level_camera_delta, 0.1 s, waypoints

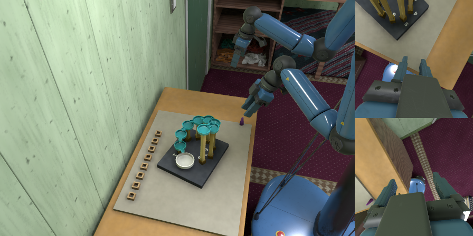R 262 782 1225, -15 98 8, 47 0 88, 94. L 249 798 878, -47 88 -3, -5 1 100, 33. Camera 935, -2 69 73, 100 3 0

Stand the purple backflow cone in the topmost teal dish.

R500499500 L506540543501499494500
